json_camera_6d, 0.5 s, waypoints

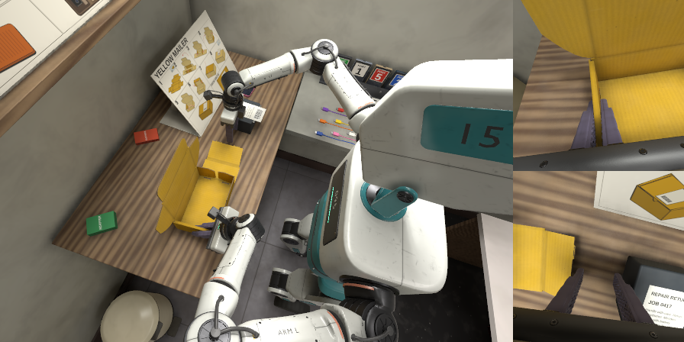R -98 -153 1008, -9 47 88, 24 -85 47, 56. L -196 200 831, -70 19 69, 24 -84 48, 9. Base. Camera 874, 9 -46 -88
{"right": {"position": [-0.098, -0.153, 1.008], "rotation": [-0.965, -0.259, 0.037, 0.245, -0.846, 0.474], "gripper": 0.056}, "left": {"position": [-0.196, 0.200, 0.831], "rotation": [-0.674, -0.504, -0.540, 0.243, -0.842, 0.482], "gripper": 0.009}, "base": [0.000, 0.000, 0.000]}

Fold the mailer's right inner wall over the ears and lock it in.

{"right": {"position": [-0.100, -0.147, 1.015], "rotation": [-0.965, -0.259, 0.037, 0.245, -0.846, 0.473], "gripper": 0.056}, "left": {"position": [-0.196, 0.202, 0.835], "rotation": [-0.677, -0.506, -0.534, 0.245, -0.840, 0.485], "gripper": 0.007}, "base": [0.000, 0.000, 0.000]}
